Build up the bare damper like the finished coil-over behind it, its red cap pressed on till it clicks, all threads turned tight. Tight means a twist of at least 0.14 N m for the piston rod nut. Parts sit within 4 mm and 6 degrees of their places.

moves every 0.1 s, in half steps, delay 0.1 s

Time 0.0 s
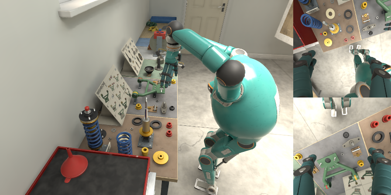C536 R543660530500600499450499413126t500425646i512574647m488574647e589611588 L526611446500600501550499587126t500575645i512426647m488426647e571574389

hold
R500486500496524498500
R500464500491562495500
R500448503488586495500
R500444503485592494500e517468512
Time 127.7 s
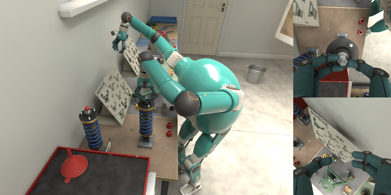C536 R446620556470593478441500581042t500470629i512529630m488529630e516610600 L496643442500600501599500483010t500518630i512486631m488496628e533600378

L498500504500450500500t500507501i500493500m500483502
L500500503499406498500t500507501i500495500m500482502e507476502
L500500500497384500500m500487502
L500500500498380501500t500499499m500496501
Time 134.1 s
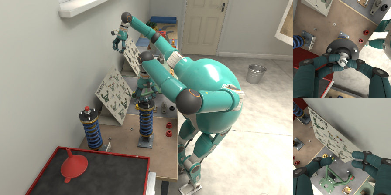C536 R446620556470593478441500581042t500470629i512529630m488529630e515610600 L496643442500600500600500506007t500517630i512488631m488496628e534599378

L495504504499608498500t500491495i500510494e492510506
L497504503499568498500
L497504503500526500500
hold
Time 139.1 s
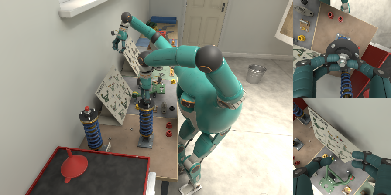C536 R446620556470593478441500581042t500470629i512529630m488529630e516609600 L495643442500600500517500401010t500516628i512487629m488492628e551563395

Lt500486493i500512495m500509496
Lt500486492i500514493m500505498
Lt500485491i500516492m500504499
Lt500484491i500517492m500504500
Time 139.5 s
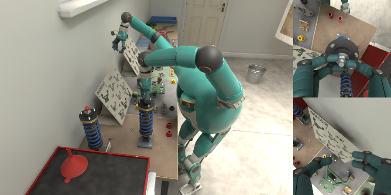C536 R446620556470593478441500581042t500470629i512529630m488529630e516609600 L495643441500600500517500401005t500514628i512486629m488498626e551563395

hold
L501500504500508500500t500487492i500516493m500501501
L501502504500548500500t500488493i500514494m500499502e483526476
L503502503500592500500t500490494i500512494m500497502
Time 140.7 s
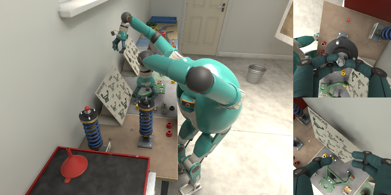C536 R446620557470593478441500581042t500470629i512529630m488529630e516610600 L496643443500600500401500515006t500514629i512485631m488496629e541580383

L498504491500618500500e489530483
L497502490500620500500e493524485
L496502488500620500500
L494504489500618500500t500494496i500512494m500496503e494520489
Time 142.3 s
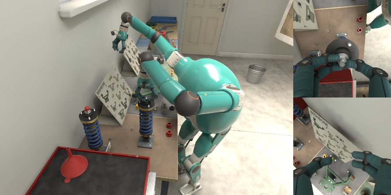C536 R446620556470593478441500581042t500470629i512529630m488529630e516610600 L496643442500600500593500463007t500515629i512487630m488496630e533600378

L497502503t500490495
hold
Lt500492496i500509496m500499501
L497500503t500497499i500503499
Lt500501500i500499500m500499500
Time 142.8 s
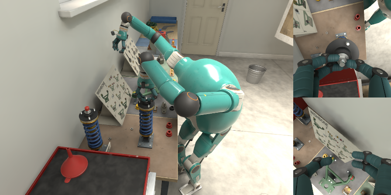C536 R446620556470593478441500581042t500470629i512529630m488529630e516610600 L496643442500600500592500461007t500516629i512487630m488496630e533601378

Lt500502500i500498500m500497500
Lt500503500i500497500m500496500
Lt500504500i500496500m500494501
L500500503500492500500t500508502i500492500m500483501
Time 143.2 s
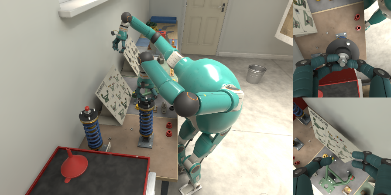C536 R446620556470593478441500581042t500470629i512529630m488529630e516610600 L496643442500600500592500461014t500519629i512484630m488493629e533601378

L500500503500450500500t500508502m500482501
L500500500500406500500t500507502i500496501m500488501
L500500500500386500500t500505501i500500501m500496500e510474500
L500500500500382500500t500498499i500501500m500501500
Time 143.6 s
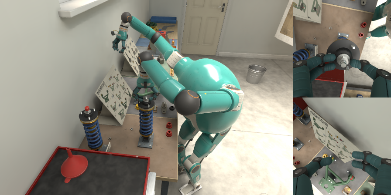C536 R446620556470593478441500581042t500470629i512529630m488529630e516610600 L496643442500600500599500517033t500527631i512478631m488477631e534597378

L500500500500380500500t500495499
L500502500500380500500
L500500500498380501500e514468504
L500500500500380500500
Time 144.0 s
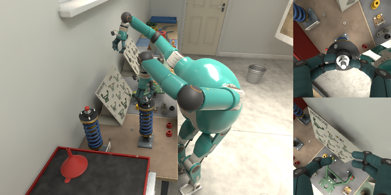C536 R446620556470593478441500581042t500470629i512529630m488529630e516609600 L496643442500600500548500588028t500524630i512479630m488479630e536592379

L500498500500382500500t500498499
L500500500500382500500
L500500500500380500500e515468509
L498500501500380500500
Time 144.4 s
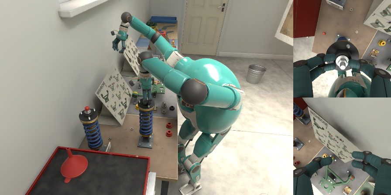C536 R446620556470593478441500581042t500470629i512529630m488529630e516610600 L496643442500600500462500593026t500522629i512479630m488479630e539586380

L498500501498380501500
L500500500500380500500
L500500500500382500500e516468513
L500500500500382500500
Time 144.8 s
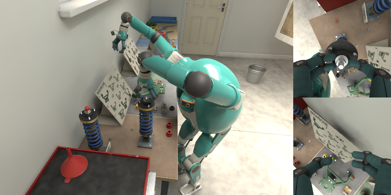C536 R446620556470593478441500581042t500470629i512529630m488529630e516610600 L495643442500600500404500529026t500522629i512479630m488479631e542580383

L501500502500380500500
L500500500500380500500
L500500500500382500500e518466519
L498500501500382500500
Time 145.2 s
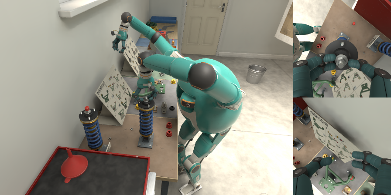C536 R446620556470593478441500581042t500470629i512529630m488529630e516610600 L496643442500600500417500444026t500522629i512479630m488479631e545573386

L498500501500380500500
L500500500500380500500
L501500502500382500500e520466530
L501500502500390500500
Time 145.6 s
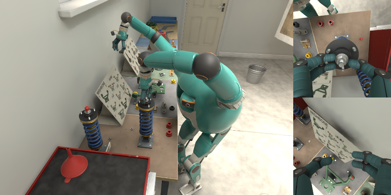C536 R446620556470593478441500581042t500470629i512529630m488529630e516610600 L495644442500600500491500400026t500522629i512479630m488479631e549566392

L500498500500430500500
L500500500502474499500
hold
hold
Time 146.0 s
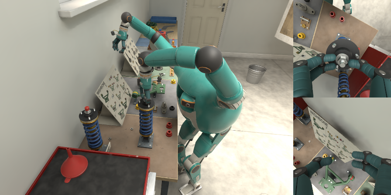C536 R446620556470593478441500581042t500470629i512529630m488529630e516610600 L495644442500600500523500403026t500522629i512479630m488479631e550564394

Lt500501501
Li500505500m500505500
hold
Li500505500m500505500
Li500499500m500505500
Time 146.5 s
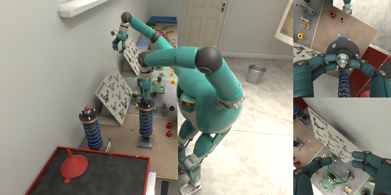C536 R446620556470593478441500581042t500470629i512529630m488529630e516610600 L495643442500600501522500403024t500523630i512481631m488482631e550564394

Lm500505500
Lt500495497i500504498m500503498
Lt500489494i500509496m500507495
Lt500490495i500508497m500506496
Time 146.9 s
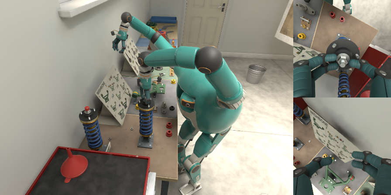C536 R446620556470593478441500581042t500470629i512529630m488529630e516610600 L495644442500600501522500403023t500523630i512481630m488484631e550564394

Lt500488494i500510496m500508495
L500500500t500486493i500511495m500509495
Lt500485492i500512494m500510494
Lt500484491i500514494m500512493
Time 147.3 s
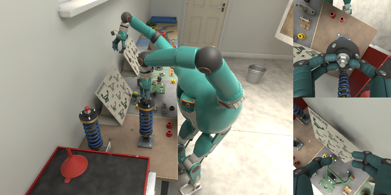C536 R446620556470593478441500581042t500470629i512529630m488529630e516610600 L495643442500600501522500403023t500523630i512481630m488484631e550564394

hold
Lt500488494i500510496m500509496
L500500500t500496498i500503499m500503499
L500498500t500501500i500499500m500499500
Lt500503500i500497500m500497500
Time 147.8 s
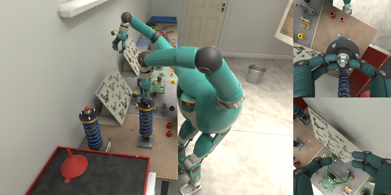C536 R446620556470593478441500581042t500470629i512529630m488529630e516610600 L495643442500600500522500403023t500523630i512481631m488484631e550564394

hold
Lt500501500i500499500m500495500
Lt500498500
hold
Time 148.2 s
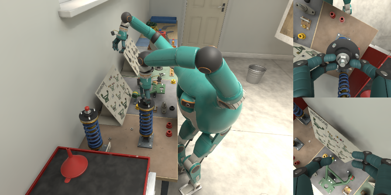C536 R446620556470593478441500581042t500470629i512529630m488529630e516610600 L495643442500600500522500403028t500525630i512479631m488480631e550564394

hold
Lt500493500i500505500m500505500
Lt500494499
Lt500500499i500505500m500505500
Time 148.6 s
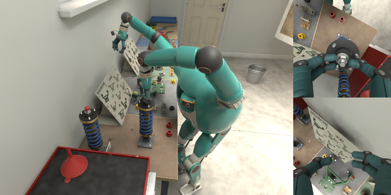C536 R446620556470593478441500581042t500470629i512529630m488529630e516610600 L495643442500600500522500403020t500519630i512482631m488482631e550564394

Li500505500m500506500
Li500505500m500505500
Li500505500m500505500
Lt500496499i500502499m500502499
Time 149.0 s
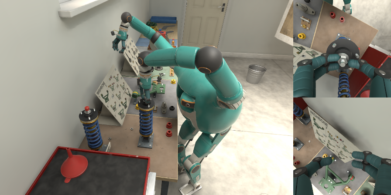C536 R446620556470593478441500581042t500470629i512529630m488529630e516610600 L495643442500600501522500403017t500521629i512487631m488488631e550564394

Lt500490496i500506496m500505496
Lt500484492i500511493m500510493
Lt500487493m500508495
Lt500488494i500512494m500508497
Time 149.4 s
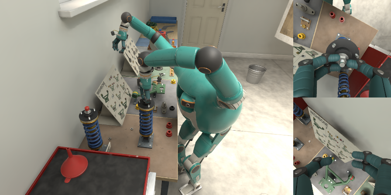C536 R446620556470593478441500581042t500470629i512529630m488529630e516610600 L495643442500600500522500403009t500517628i512488630m488493627e550564394

Lt500488494i500513494m500505499
hold
Lt500486492i500514493m500505498
Lt500485491i500515492
L501500502500510500500t500484491i500516491m500506497
L501500502498554501500t500485492i500516492m500505499e485524476
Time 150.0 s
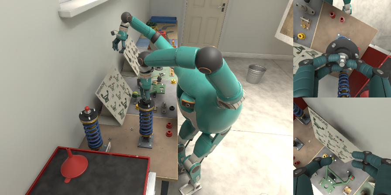C536 R446620556470593478441500581042t500470629i512529630m488529630e516610600 L495643442500600501522501402007t500516629i512488631m488495628e550564394

L501500502498598501500t500487492i500514493m500503499
L501500502500616500500t500488493i500513494m500500501
L502500499500620500500t500490494i500512494m500498501
L500500497500620500500t500492495i500510495m500497502
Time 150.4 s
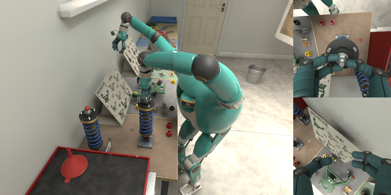C536 R446620556470593478441500581042t500470629i512529630m488529630e516609600 L495643442500600501454501411006t500515629i512487631m488496628e546572387

L502500496498620501500t500494496i500509496m500496502
L501500494498620501500e486528483
L501500494498620501500
L499502493500620500500m500499501
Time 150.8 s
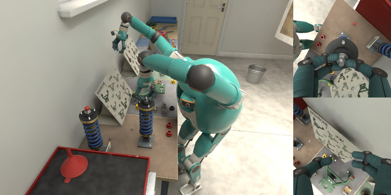C536 R446620556470593478441500581042t500470629i512529630m488529630e516609600 L496643443500600500402500481008t500515629i512486632m488494629e542579384

L499502493500620500500i500511494m500501500
L498502491500620500500t500493496i500512494e489530486
L497502490500620500500e491524489
L494502489500616500500e493524488
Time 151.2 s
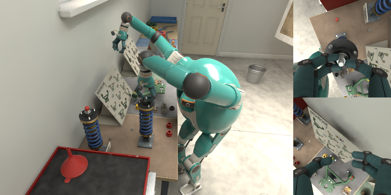C536 R446620556470593478441500581042t500470629i512529630m488529630e516610600 L496643443501600500424500565008t500515629i512486632m488494629e539585381

L492502491501614502500e494518492
L492502491501616502500e492522491
L491502492500618500500e491524492
L489502493500620500500
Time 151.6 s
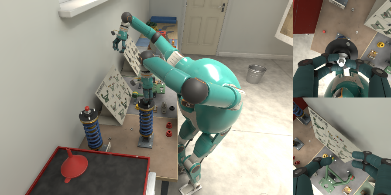C536 R446620556470593478441500581042t500470629i512529630m488529630e516609600 L497643443500600500500500600008t500516629i512487632m488495629e538589380

L488502495500620500500m500498501
L489502496502620499500
L489502499502620499500e489524499
L489502499500620500500
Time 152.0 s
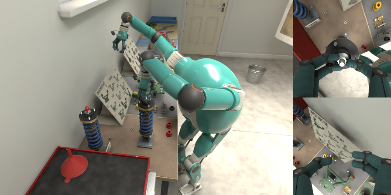C536 R446620556470593478441500581042t500470629i512529630m488529630e516610600 L497643442500600500578500563008t500516630i512487632m488495629e535595378

L490502500500620500500
L491502502499620498500
L493502504499612498500m500496503e488522504
L497502505500572500500m500497502e494508505
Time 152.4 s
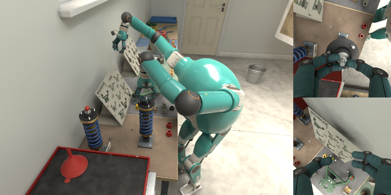C536 R446620556470593478441500581042t500470629i512529630m488529630e516610600 L496643441500600500598500481009t500516630i512487631m488494630e533601378

L499502506500530500500m500503497
hold
hold
L502502506499526498500t500491495i500511494m500502499
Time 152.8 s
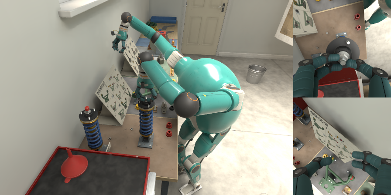C536 R446620556470593478441500581042t500470629i512529630m488529630e516609600 L495643441500600501592500460008t500516630i512487631m488495628e533601378

L502502506499554498500t500490494
L502502506499564498500
L502502506500562500500t500491495m500501500
L504502505500540500500i500513493
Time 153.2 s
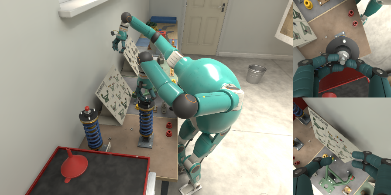C536 R446620556470593478441500581042t500470629i512529630m488529630e516609600 L495643441500600501572500431008t500516629i512485632m488496627e532604378

hold
L504504505
hold
Lt500493496i500511495
L504502505t500498499i500504499
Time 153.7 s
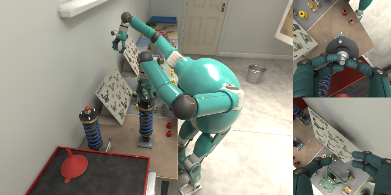C536 R446620556470593478441500581042t500470629i512529630m488529630e516609600 L495643442500600501564501423008t500516629i512484632m488497627e532604379

Lt500501500i500499500m500499500
L503500503t500502500i500498500m500497500
Lt500503500i500497500m500496500
Lt500504500i500496500m500495501
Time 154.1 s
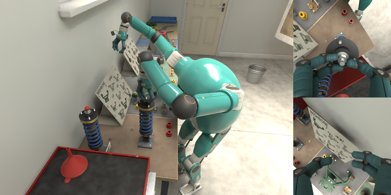C536 R446620556470593478441500581042t500470629i512529630m488529630e516609600 L495643442500600501563500423013t500519630i512483632m488495627e531604379

L500498500t500506500i500495499m500485502
L500478500t500503500
L500454500t500500499i500499499m500490502e506468508
L501434502t500498500i500501500e513442513
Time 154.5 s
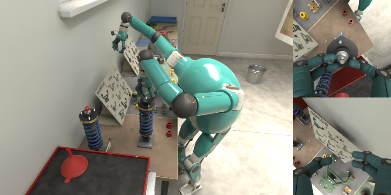C536 R446620556470593478441500581042t500470629i512529630m488529630e516609600 L495638442500600500563500423026t500523629i512478631m488482629e532601380

L502428499i500502500e515442516
L500452500e509466511
L500484500e502488506
hold
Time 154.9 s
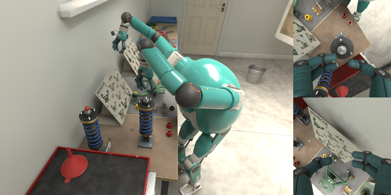C536 R446620556470593478441500581042t500470629i512529630m488529630e516610600 L496628442500600500563500423024t500521630i512480631m488481630e534592382

hold
Lm500499501
Lt500506506i500494505m500493506
Lt500521515i500477515m500477516
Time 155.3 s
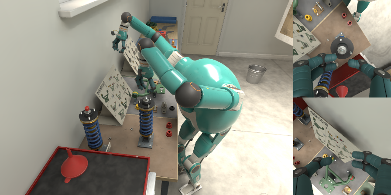C536 R446620556470593478441500581042t500470629i512529630m488529630e516610600 L496628442500600500563500423026t500522631i512479632m488479632e534592382

Lt500542516i500458516m500459516
Lt500545509i500454509m500455509
Li500469501
Lt500516498i500485498m500484498
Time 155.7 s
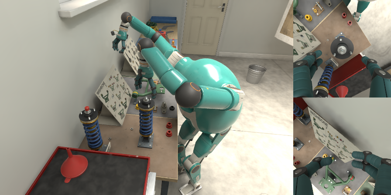C536 R446620556470593478441500581042t500470629i512529630m488529630e516610600 L495628442500600500563500423121t500569647i512431648m488431648e534593382

hold
hold
L491504448500476500500t500496500i500504500m500504500
L483516400500452500500t500488500i500512500m500512500
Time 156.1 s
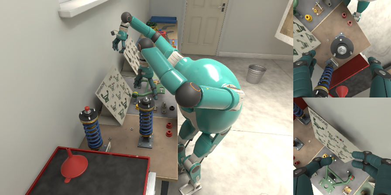C536 R446620556470593478441500581042t500470629i512529630m488529630e516610600 L495628438500600500568500427126t500574646i512428647m488427647e536593379

L482548393500440500500t500488500
L486582413500438500500t500490499i500510499m500510499
L489604436500434500500t500493499i500510499m500510499e526544450
L491612451500428500500t500495500i500511500m500511500e523544458
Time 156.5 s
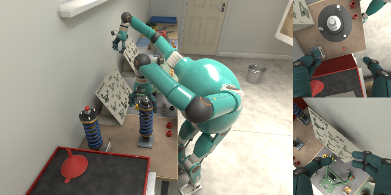C536 R446620556470593478441500581042t500470629i512529630m488529630e516610600 L492644419500600501594500466100t500560645i512442647m488442647e543601366

L493616457498428501500t500495500i500512500m500512500e519542466
L494620461499434498500t500494500i500512500m500512500
L494616464500436500500t500492500i500512500m500512500
L494622464500436500500t500492500i500512500m500512500
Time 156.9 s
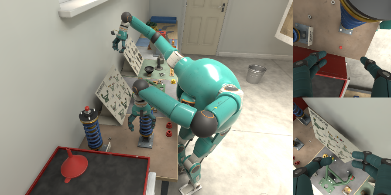C536 R446620556470593478441500581042t500470629i512529630m488529630e516610600 L490669410501600500599499517079t500553646i512457647m488456647e546612360

L493612467498442501500t500491500i500512500m500512500
L496606473498450501500t500491500i500512500m500512500
L496598483498470501500t500491500i500512500m500512500
L497592490t500490500i500505500m500505500
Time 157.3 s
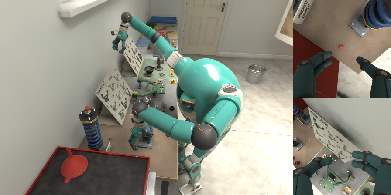C536 R446620556470593478441500581042t500470629i512529630m488529630e516610600 L489693404500600500587500550054t500542646i512471647m488470647e547624357

L498588494t500488500i500505500m500505500e497538503
L499578498t500488500m500503500
L500546500t500499500i500501500m500501500
Lt500492498i500508498m500508498
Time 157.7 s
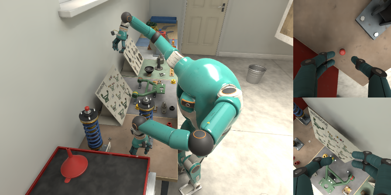C536 R446620556470593478441500581042t500470629i512529630m488529630e516609600 L489709404501600500587500550038t500530646i512475647m488475647e546631358

Lt500496500i500501500m500501500
Lt500492498i500505499m500505499
L500502500t500499501i500497501m500498501
L500520497t500499501
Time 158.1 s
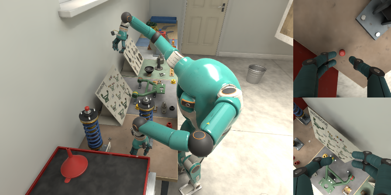C536 R446620556470593478441500581042t500470629i512529630m488529630e516609600 L489709404500600500587500550029t500524645i512479646m488479646e546631358

L502538496t500501501i500497501
L502538499
L500528500
L500524500
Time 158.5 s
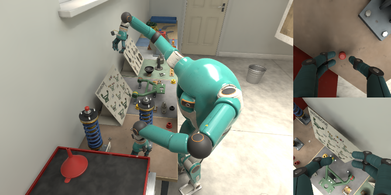C536 R446620556470593478441500581042t500470629i512529630m488529630e516609600 L489716403500600500587500550032t500525646i512476647m488477647e546635359

L500524500
L500514500
hold
hold
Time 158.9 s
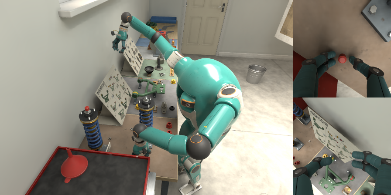C536 R446620556470593478441500581042t500470629i512529630m488529630e516609600 L489719403500600500587500550032t500525646i512476647m488477647e546637359

Lt500495500i500505500m500505500
hold
Lt500495500i500506500m500505500
Lt500495500i500506500m500505500
Lt500495500i500506500m500505500
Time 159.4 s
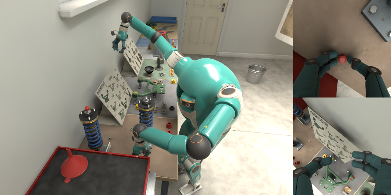C536 R446620556470593478441500581042t500470629i512529630m488529630e516609600 L489719403500600500587500550020t500519646i512482647m488482647e546637359

Lt500495500i500506500m500505500
Lt500495500i500506500m500505500
Lt500498499i500502499m500502499
Lt500494497i500505497m500504498
Lt500490496i500507497m500507497
